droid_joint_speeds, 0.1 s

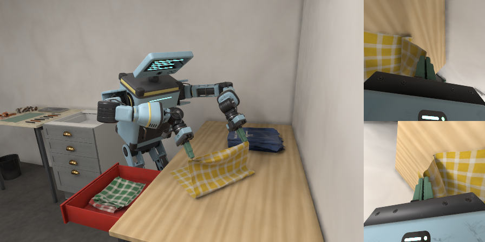R joints 122 36 -105 106 53 -75 0, 606 -179 998, 64 -13 -76, -74 15 -65, 2. L joints 118 32 -101 89 60 -57 -31, 675 140 999, 64 -12 -76, 75 -14 65, 2. Torso joints 440. Base. Camera 1297 -821 1448, -73 63 -29, 66 75 -5

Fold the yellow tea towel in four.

[-0.06, 0.00, 0.01, 0.12, 0.09, -0.07, 0.08, 1.00, -0.05, 0.13, 0.01, 0.21, 0.05, -0.03, 0.05, 1.00, 0.000, 0.000, 0.000, 0.00]
